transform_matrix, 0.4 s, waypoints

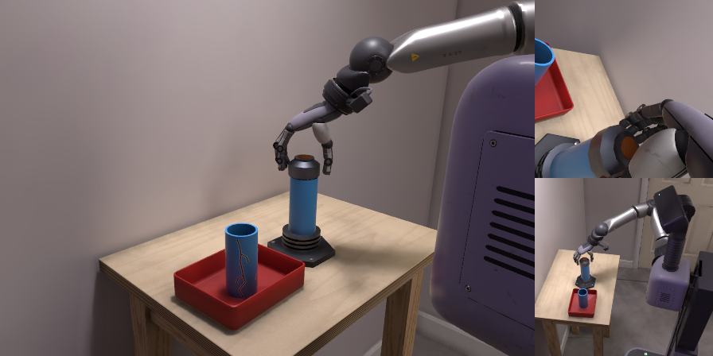R 484 -141 163, 0 0 -100, 83 56 0, 63, tips 13 1 105, 18 77 105, 4 77 106, -11 77 102. Base. Camera -56 356 380, 75 -58 -31, -61 -79 1
matrix: -0.564 0.826 0.002 0.484 0.826 0.564 0.001 -0.141 -0.001 0.002 -1.000 0.163; gripper: 0.063; thumb: 0.013 0.001 0.105; index: 0.018 0.077 0.105; middle: 0.004 0.077 0.106; ring: -0.011 0.077 0.102
base: 0.000 0.000 0.000

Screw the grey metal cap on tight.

matrix: -0.579 0.815 0.003 0.484 0.815 0.579 0.001 -0.141 -0.001 0.003 -1.000 0.163; gripper: 0.054; thumb: 0.013 0.009 0.105; index: 0.018 0.068 0.105; middle: 0.004 0.069 0.105; ring: -0.011 0.068 0.102
